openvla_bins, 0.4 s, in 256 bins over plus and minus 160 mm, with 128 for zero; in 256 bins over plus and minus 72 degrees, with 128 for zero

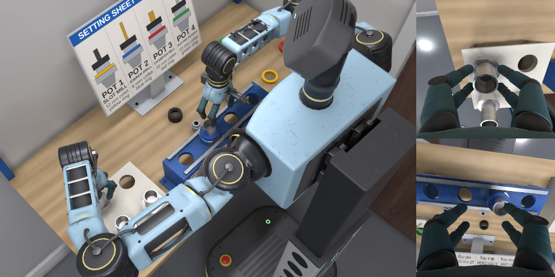R 26 -83 1329, -1 52 86, -60 69 -42, 60, tips 19 -38 131, 19 38 131, -19 38 131, -19 -38 131. L -299 159 1242, 0 52 85, 74 -57 35, 40, tips 19 28 131, 19 -28 131, -19 -28 131, -19 28 131. Base. Camera 1301, 0 -52 -86

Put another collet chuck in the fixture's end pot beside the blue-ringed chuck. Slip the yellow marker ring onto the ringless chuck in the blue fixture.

169 80 164 128 130 131 138 128 128 128 128 128 128 128 128 128 128 128 128 128 128 128 128 128 128 92 128 128 128 128 128 128 128 128 128 128 128 128 128 128 128
